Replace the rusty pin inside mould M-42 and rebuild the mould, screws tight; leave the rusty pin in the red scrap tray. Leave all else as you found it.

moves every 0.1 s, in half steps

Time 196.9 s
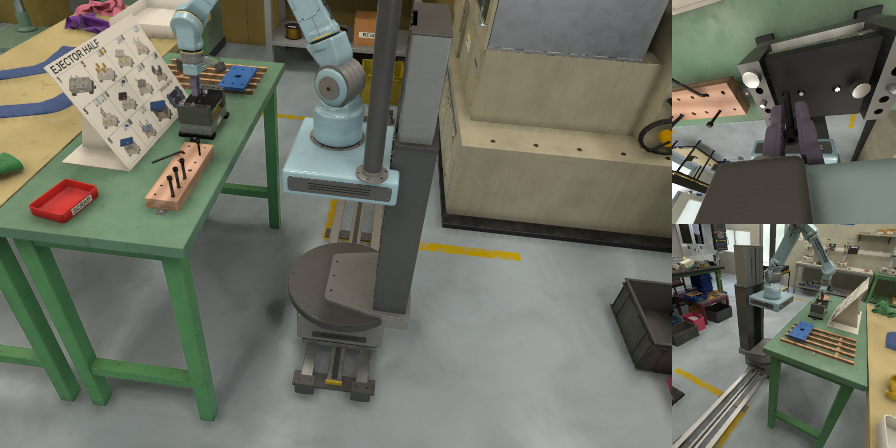C540 R402668596499599489514511598012e460559606

R499500498
R499500498
R501500498
hold
hold
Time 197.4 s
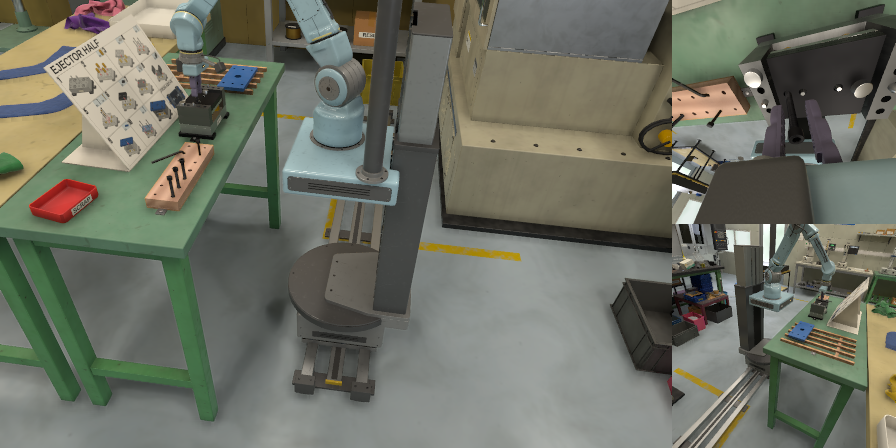C540 R402668596499599489514511598022e460559605

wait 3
R498496499
R499488498
R500472500
R503458505
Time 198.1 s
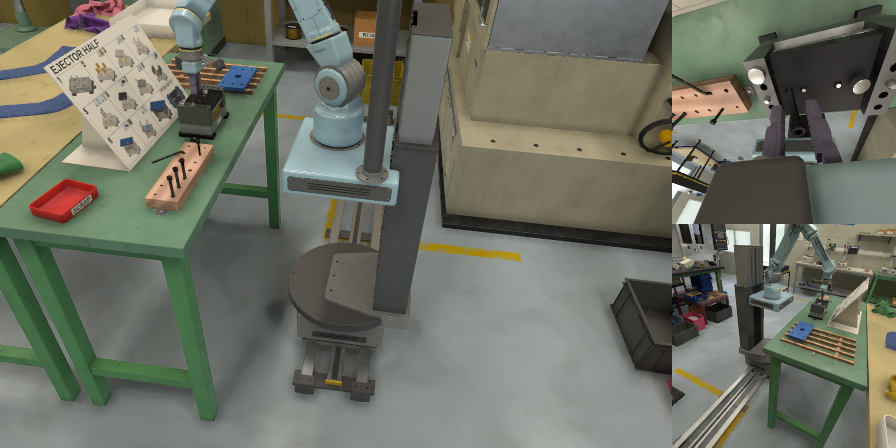C540 R402664596499599489514511598022e462558604

R502452507
R500452506500496500500
R503464511500484500500
R506476516502468501504
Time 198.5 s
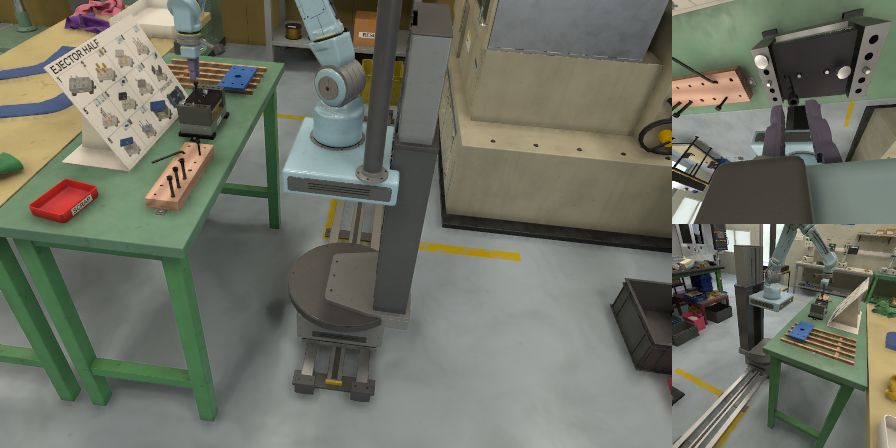C540 R402655598499599489509511599022e468554603

R506490523501454502500
R508498523503444503500
R509504526504442501500e505504525
R510504524504440501500e505506526
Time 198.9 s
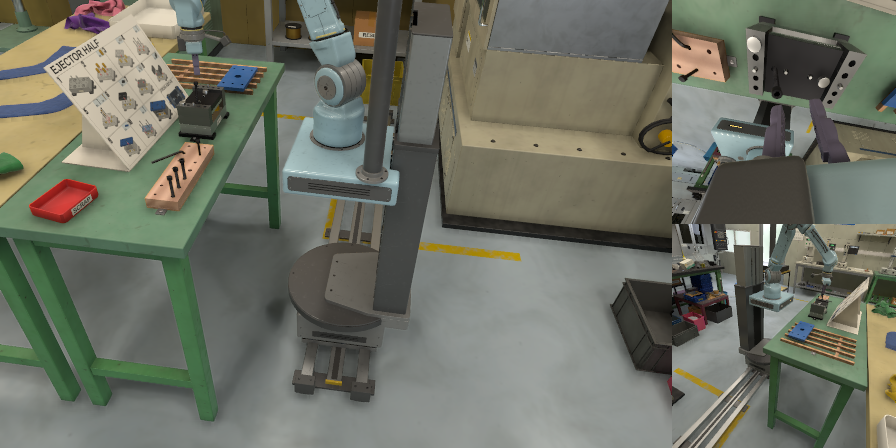C540 R404654603501600492470508595026e470555607

R507504525503440503500
R507502525505442504500
R509502526505442504500
R509502526503440503500
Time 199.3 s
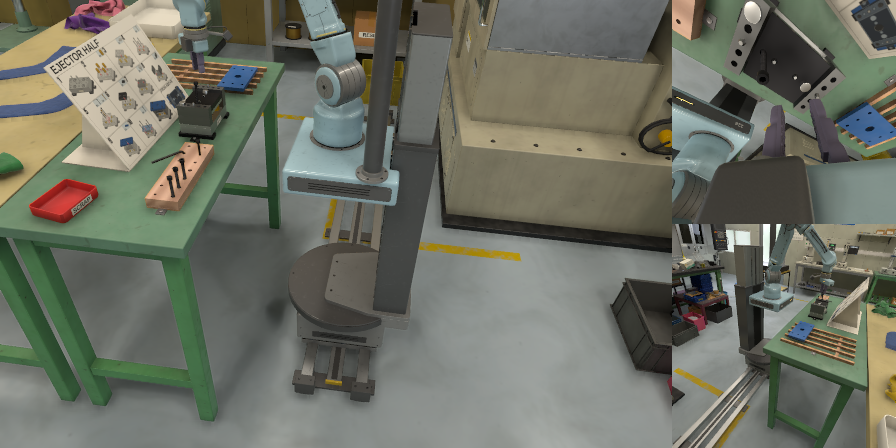C540 R406654608502600495431504572026e471555611

R507502525503440503500
R508504523504440501500
R506506521504442501500
R505512518503444503500
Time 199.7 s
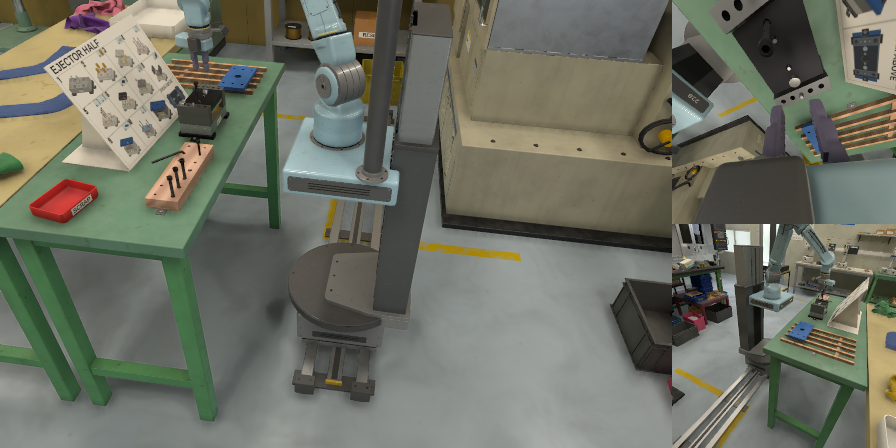C540 R407655613501600499406502535026e473556615

R504530516503460503500
R505548512502478501500
R501558504500490500500
R500554500
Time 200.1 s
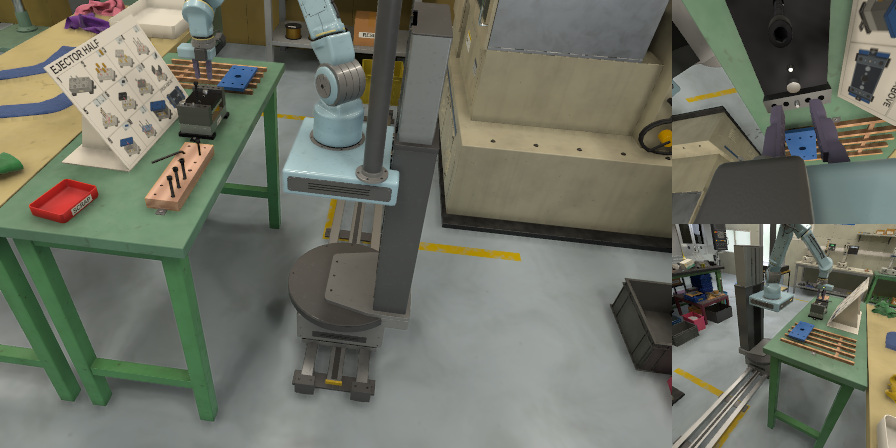C540 R408664616500600500401500514026e469560620

R501532498
hold
hold
hold
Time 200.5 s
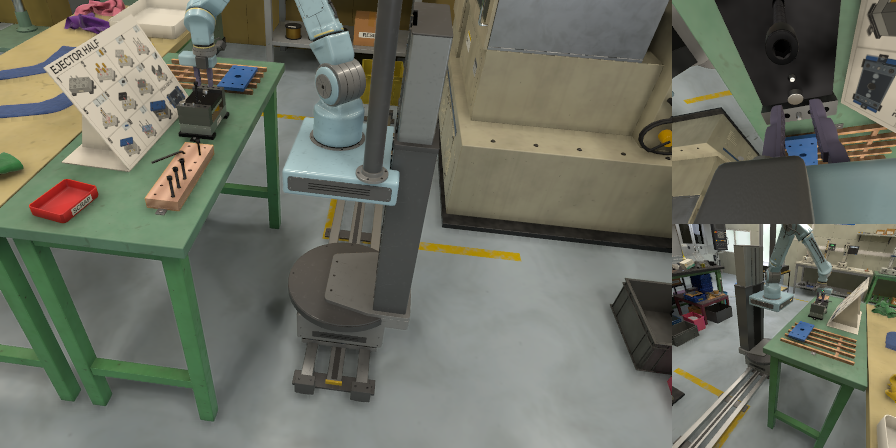C540 R408668615500600500401500514026e467561621

R499504502491500502500e507510527
R499508502480500503500
R499512502476500503500
R500512500478500504500
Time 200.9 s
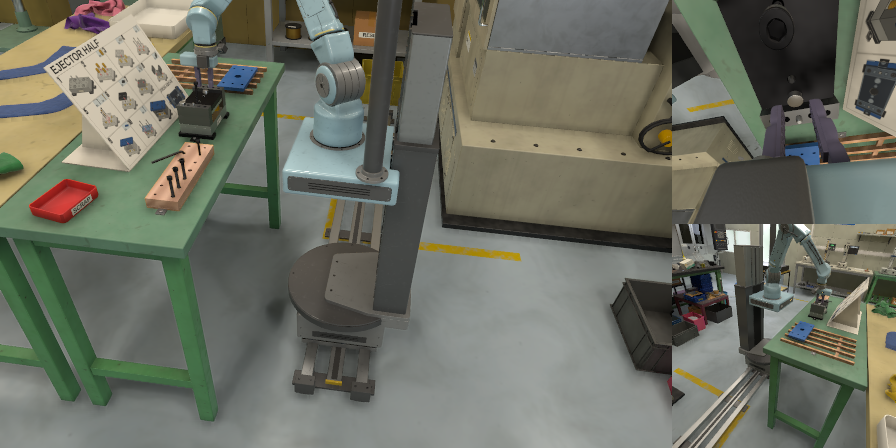C540 R408670616499599489401500514026e469564629

R501514498487500502500
R499516498
R497514495
R498512499
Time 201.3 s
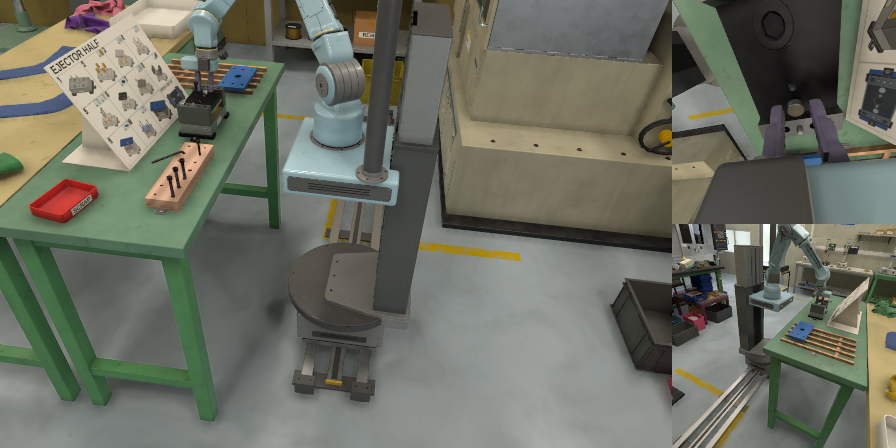C540 R408673615498598483401500514026e469567633

R498506501
R496502501
hold
hold
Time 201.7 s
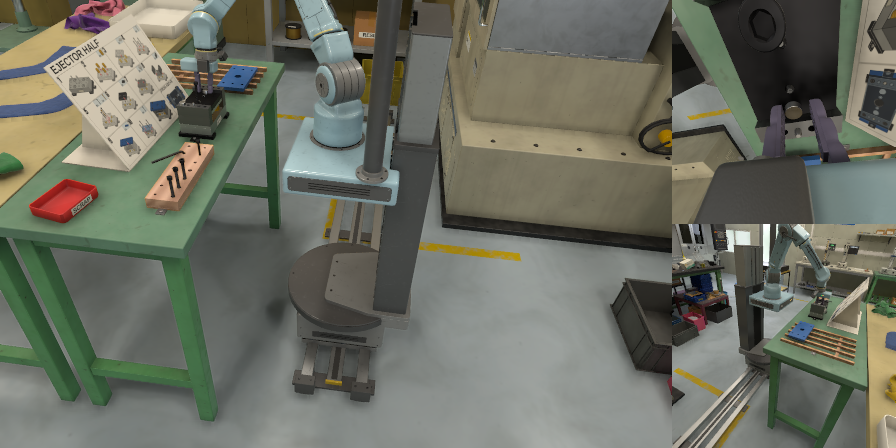C540 R407674615498598483401500514026e468568633

R500500500500500500493
R498500499
hold
hold
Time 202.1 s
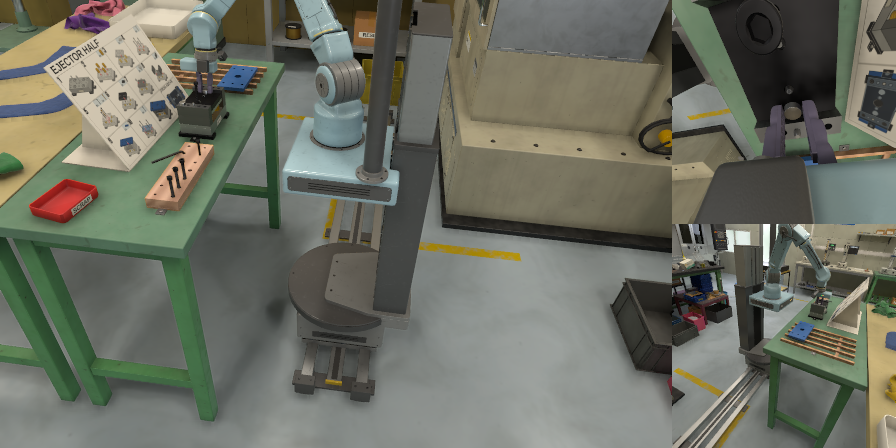C540 R407674615498598483401500514019e467568633

R500500500500500500481
hold
hold
R500500500
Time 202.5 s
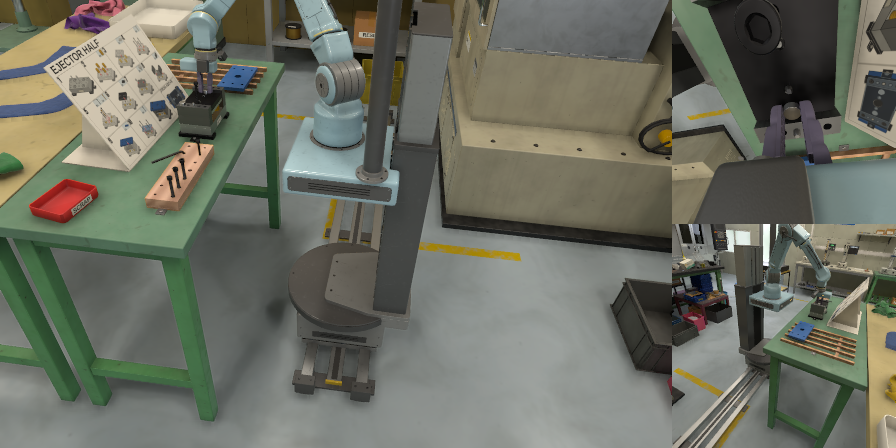C540 R407674615498599483401500514016e467568633

hold
hold
R500498500509500498500
R500498500520500497500
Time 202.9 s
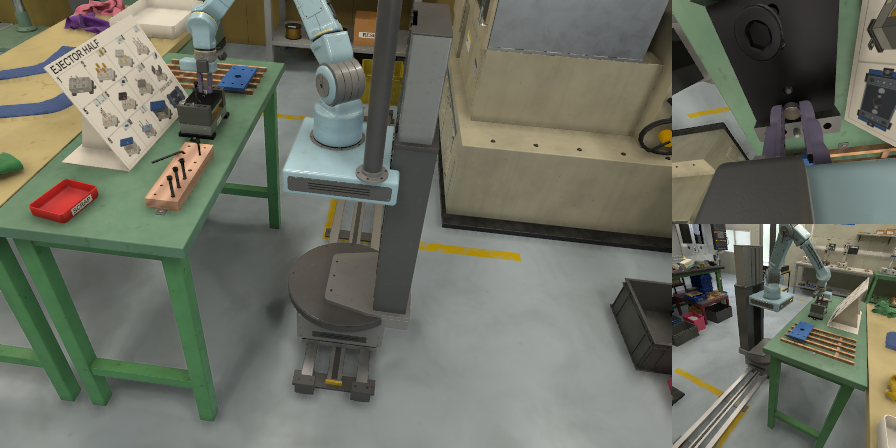C540 R407674615498599488401500514016e467567631

R499496498524500497500
R499492498521500498500
R500490500513500500500
R500488500
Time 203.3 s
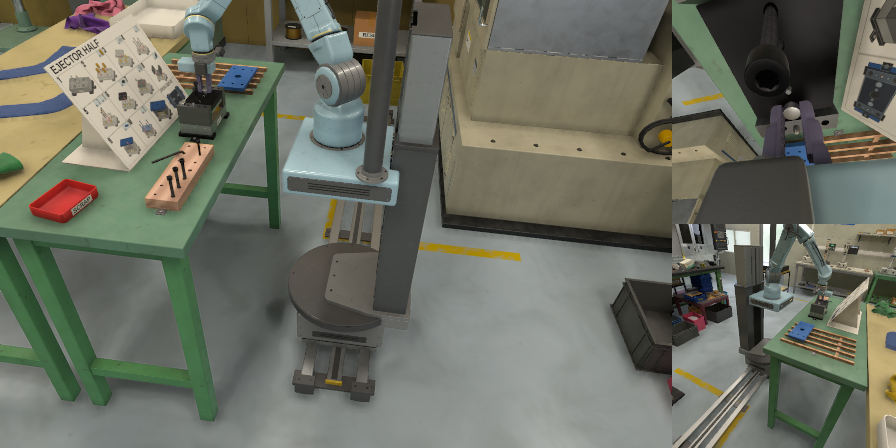C540 R407673615500600500401500514016e464564622

R500486500
R500484500
R499480502
R496480505
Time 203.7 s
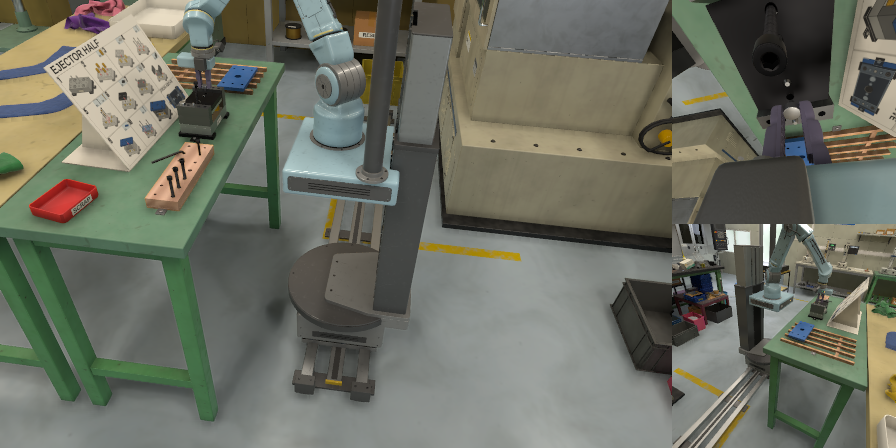C540 R406669615500600500401500514016e466562622

R488486513
R477494522
R472500529
R472500529
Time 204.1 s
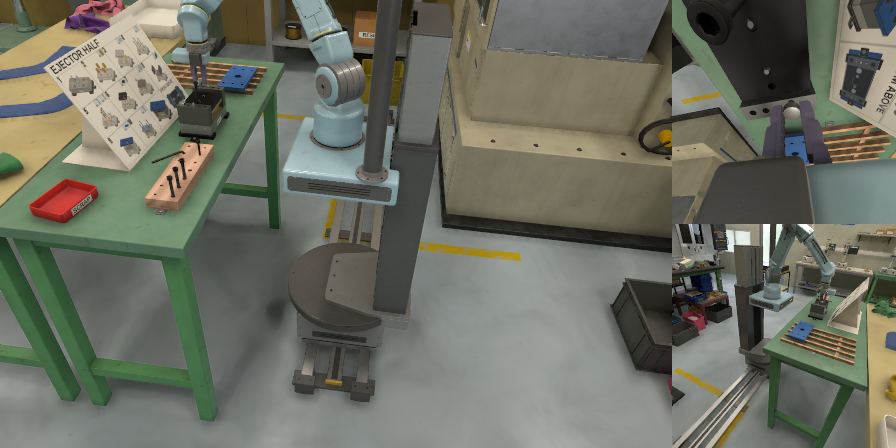C540 R402668620500600500401500514016e465564624

R479502523
R488508513
R494506505
hold
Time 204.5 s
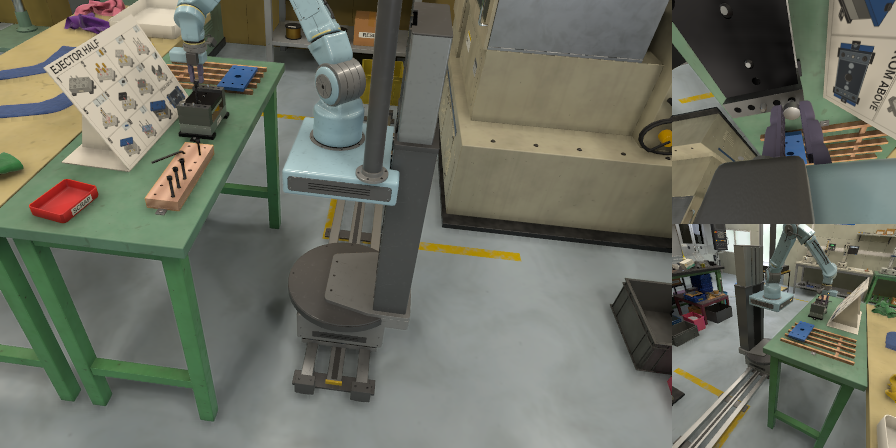C540 R399669623500600500401500514016e463566626

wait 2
R500502500
R500506500
R500510500
R500512500
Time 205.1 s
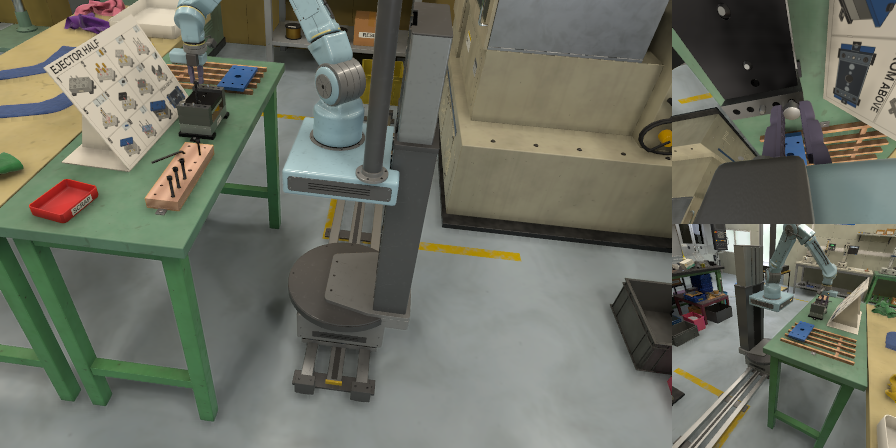C540 R399670623500600500401500514016e462567626

R500512500
R500508500
R500504500
hold
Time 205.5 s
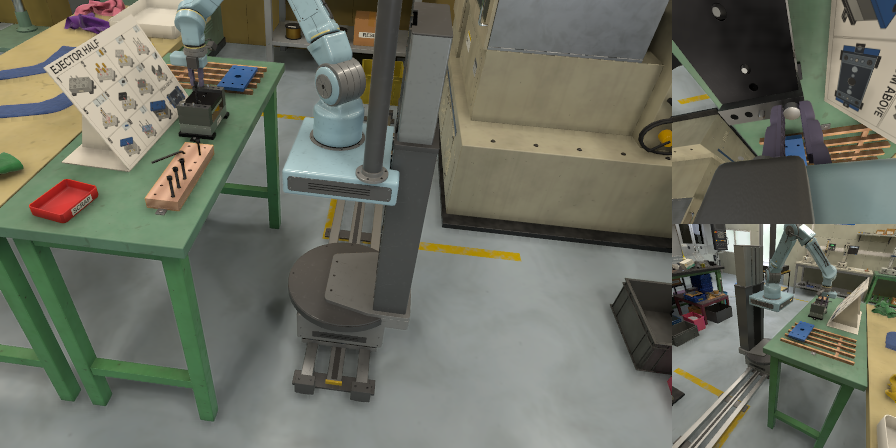C540 R399672623500600500401500514016e461567626

hold
R502500501500500500510
R502500501500500500508
R502498499
